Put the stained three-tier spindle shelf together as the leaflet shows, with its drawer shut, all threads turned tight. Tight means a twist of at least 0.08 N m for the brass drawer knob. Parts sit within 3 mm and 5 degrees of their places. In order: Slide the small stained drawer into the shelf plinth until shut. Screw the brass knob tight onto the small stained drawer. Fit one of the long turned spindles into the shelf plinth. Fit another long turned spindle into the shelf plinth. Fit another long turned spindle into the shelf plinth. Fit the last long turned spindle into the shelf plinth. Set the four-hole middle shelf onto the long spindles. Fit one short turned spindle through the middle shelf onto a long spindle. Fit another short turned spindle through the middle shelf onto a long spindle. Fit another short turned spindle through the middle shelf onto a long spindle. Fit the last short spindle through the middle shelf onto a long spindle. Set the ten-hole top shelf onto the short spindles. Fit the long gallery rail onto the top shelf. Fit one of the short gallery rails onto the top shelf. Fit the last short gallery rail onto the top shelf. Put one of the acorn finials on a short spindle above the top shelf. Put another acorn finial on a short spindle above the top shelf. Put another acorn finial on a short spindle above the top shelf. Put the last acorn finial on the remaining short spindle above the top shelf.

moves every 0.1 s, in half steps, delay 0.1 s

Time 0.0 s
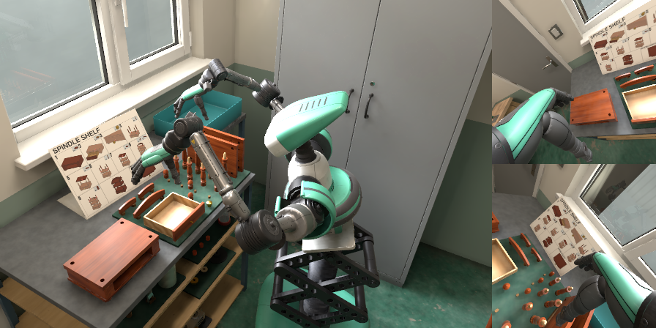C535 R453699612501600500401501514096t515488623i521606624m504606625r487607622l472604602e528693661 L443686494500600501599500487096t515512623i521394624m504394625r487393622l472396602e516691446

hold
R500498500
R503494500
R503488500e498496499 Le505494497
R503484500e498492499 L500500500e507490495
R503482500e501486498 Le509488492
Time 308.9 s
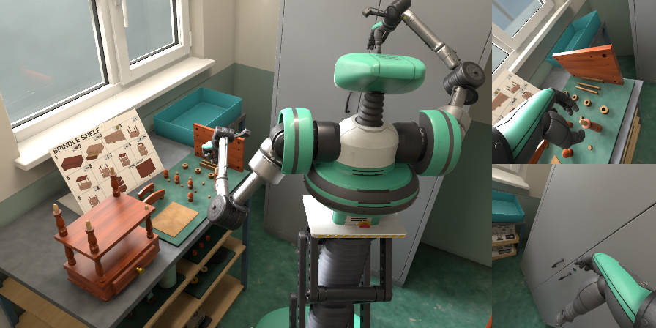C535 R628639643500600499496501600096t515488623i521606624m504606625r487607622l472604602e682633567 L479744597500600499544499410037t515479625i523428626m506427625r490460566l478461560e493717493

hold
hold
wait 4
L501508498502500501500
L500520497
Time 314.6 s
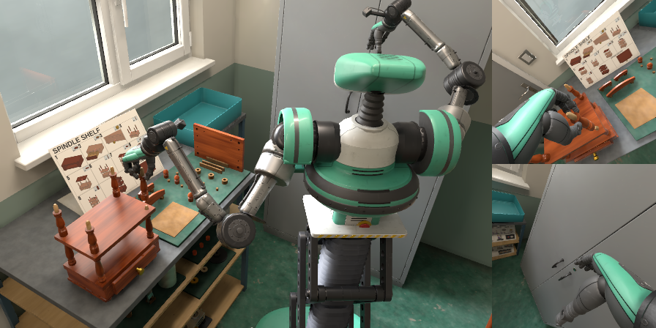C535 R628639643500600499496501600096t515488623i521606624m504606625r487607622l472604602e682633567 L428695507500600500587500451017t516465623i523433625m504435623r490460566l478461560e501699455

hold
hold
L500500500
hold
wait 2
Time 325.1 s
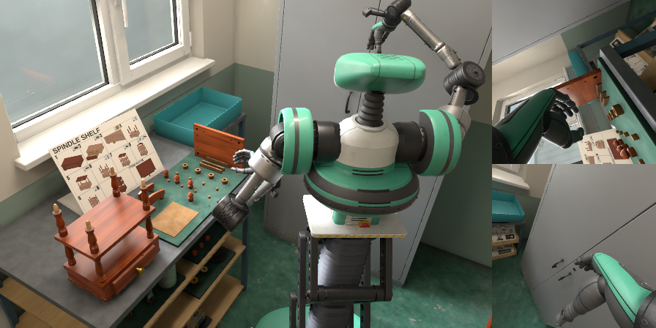C535 R628639643500600499496501600096t515488623i521606624m504606625r487607622l472604602e682633567 L500751607407523528473510404030t515476624i521431625m504430625r487430622l473428609e497720498

L576526561499524527500
L554526561500520523500
L526524554499516517500
L498522547498512512500
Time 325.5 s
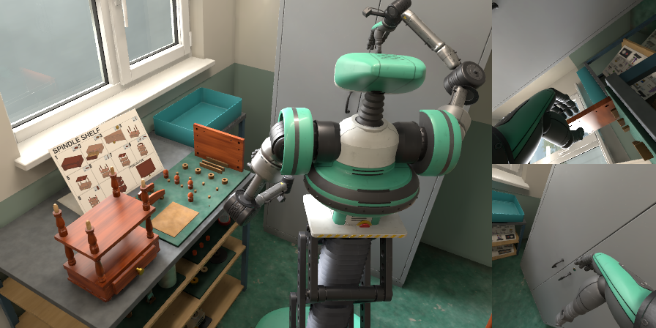C535 R628639643500600499496501600096t515488623i521606624m504606625r487607622l472604602e682633567 L516755620410505543457503410030t515476624i521431625m504430625r487430622l473428609e506725510

L481518536
L474512523499502502500
L481506511
hold
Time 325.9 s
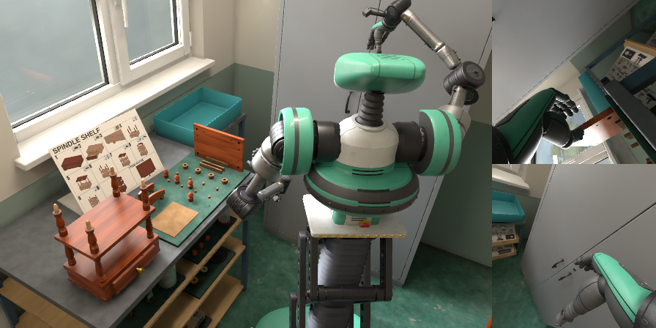C535 R628639643500600499496501600096t515488623i521606624m504606625r487607622l472604602e682633567 L514759629412500548452500412030t515476624i521431625m504430625r487430622l473428609e507724516

hold
hold
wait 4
L493504499500502500500
L484508497500504500500
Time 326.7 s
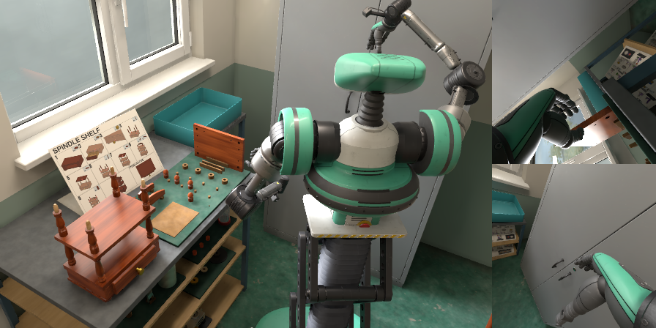C535 R628639643500600499496501600096t515488623i521606624m504606625r487607622l472604602e682633567 L513759629412500548452500412030t515476624i521431625m504430625r487430622l473428609e506724516

L471514495501504498500
L461516497500504497500
L454512509498504499500
L451506520
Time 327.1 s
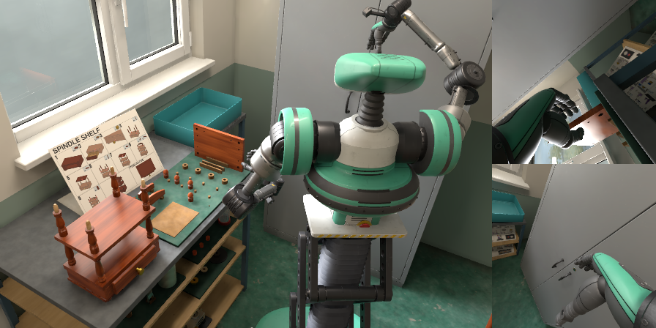C535 R628639643500600499496501600096t515488623i521606624m504606625r487607622l472604602e682633567 L507762629414501551449501414030t515476624i521431625m504430625r487430622l473428609e502722515

L450502527
L447502527
L446500529
L448500530
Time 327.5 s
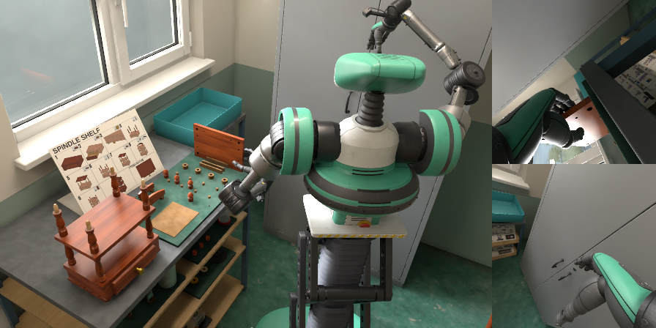C535 R628639643500600499496501600096t515488623i521606624m504606625r487607622l472604602e682633567 L498762634414501551449500414031t515476624i521430625m504430625r487430622l473428609e500721518

L453500526
L458500523
L469498519
L477500512
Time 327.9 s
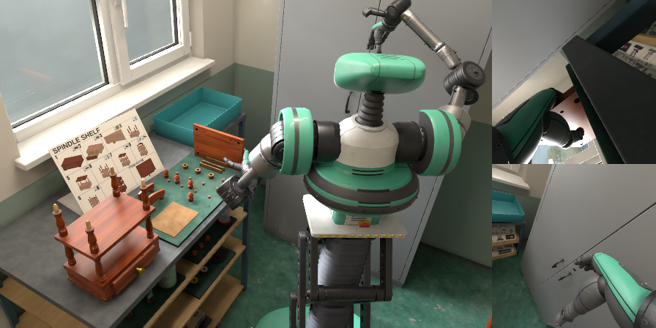C535 R628639643500600499496501600096t515488623i521606624m504606625r487607622l472604602e682633567 L487762640414501551449500414031t515476624i521431625m504430625r487430622l473428609e498718523

hold
L495500503
hold
hold
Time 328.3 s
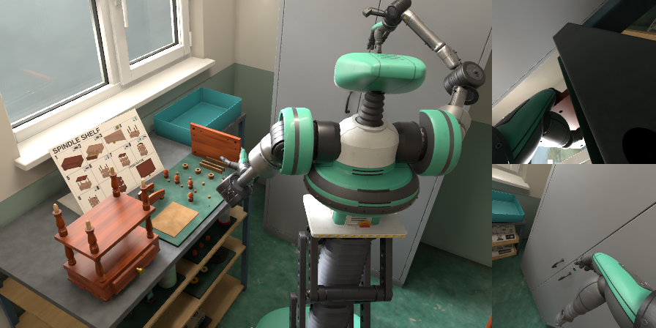C535 R628639643500600499496501600096t515488623i521606624m504606625r487607622l472604602e682633567 L485762641414501551449500414031t515476624i521431625m504430625r487430622l473428609e498718524

Lt500498500i500502500m500503500r500503500l500503500
Lt500496500i500505500m500505500r500505500l500505500
Lm500505500r500505500l500505500
Lt500497500i500505500m500505500r500505500l500505500
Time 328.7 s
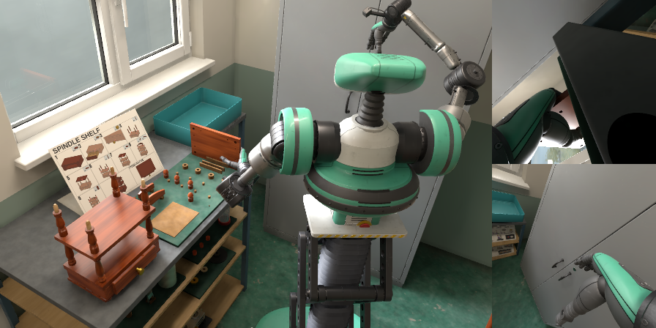C535 R628639643500600499496501600096t515488623i521606624m504606625r487607622l472604602e682633567 L485762641414501551449500414024t515472624i521434625m504434625r487435622l472432609e498718524

Lt500497500i500499500m500501500r500505500l500505500
Lt500497500i500499500m500499500r500506500l500505500
Lt500497500r500501500l500505500
Lt500497500l500505500
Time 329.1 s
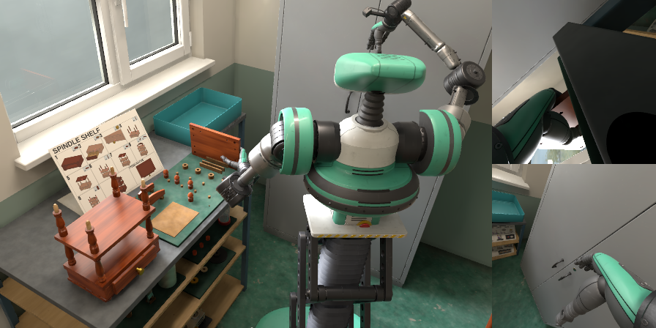C535 R628639643500600499496501600096t515488623i521606624m504606625r487607622l472604602e682633567 L485763641414501551449500414020t515469624i521434626m504435625r487438622l472438609e498718524

Lt500496500l500505500
Ll501500500
Lt500497500
Lt499497500
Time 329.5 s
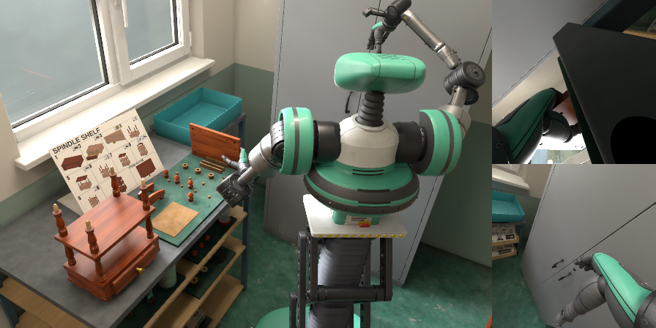C535 R628639643500600499496501600096t515488623i521606624m504606625r487607622l472604602e682633567 L485763641414501551449500414015t515464624i521434626m504434625r487438622l473439610e498718524

Lt499497500
Lt500497500
Lt500497500
Lt501500500i500501500m500501500r500502499l500500499
Lt502487495i500508498m500504499r500503499
Lt503473487i499516495m500508497r501505498
Lt505465481i499520493m500510496r501506498l500502500
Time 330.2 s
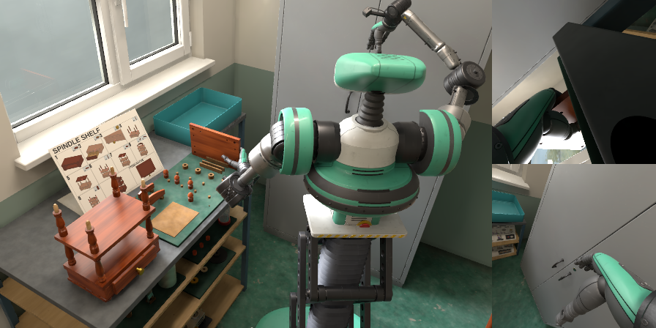C535 R628639643500600499496501600096t515488623i521606624m504606625r487607622l472604602e682633567 L485763641414501551449500414011t515462624i521435625m504436625r487438622l473438609e498718524

Lt504467482i499519493
hold
Ll501503499
hold
Lt499493498i501507500m501509496
Lt502480491i500515494
Li500515494l500502500
Ll500501500
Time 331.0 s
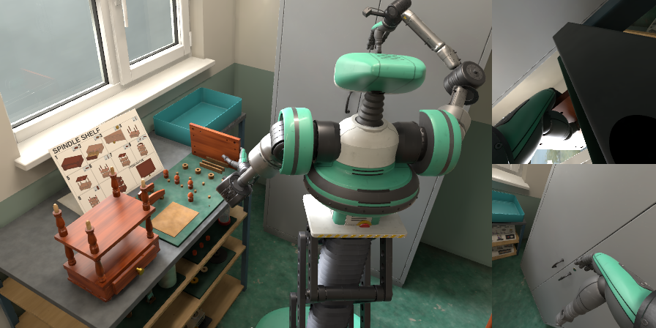C535 R628639643500600499496501600096t515488623i521606624m504606625r487607622l472604602e682633567 L485763641414501551449500414009t515461624i521438626m504438624r488439622l473440609e498718524

Lt502479491m500507497
Li499514495
Lt502480492
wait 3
L498490496
L498478496
L498464496501500498500
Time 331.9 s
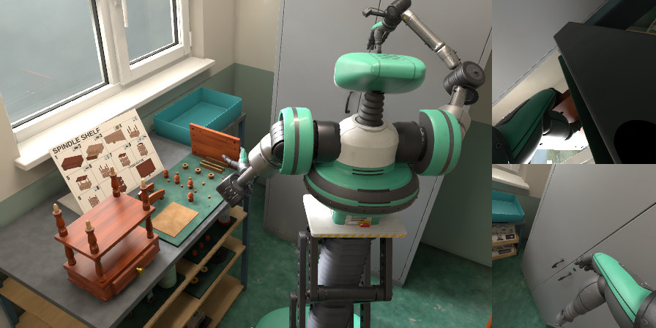C535 R628639643500600499496501600096t515488623i521606624m504606625r487607622l472604602e682633567 L485762641414502551449499414009t517461624i522438625m504438624r488439621l473440609e497718523

L498448496
L497432497
L503430497t498480492e468482485
L499418502t497481492r500502499
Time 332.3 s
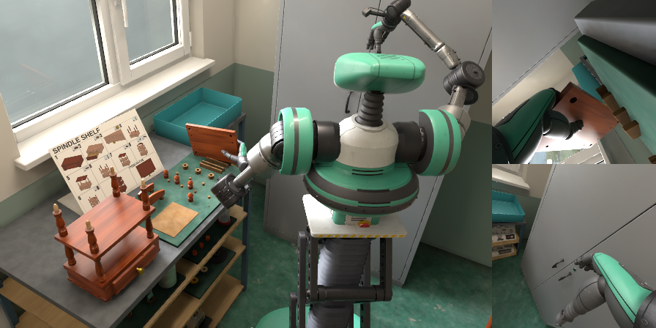C535 R628639643500600499496501600096t515488623i521606624m504606625r487607622l472604602e682633567 L485750640414503551449501414008t520462624i522438625m504439624r488441621l473440609e492715519

L499414502502502501500m500505498
L498412499501504498500
L498410496502506494500
L496412492504510488500
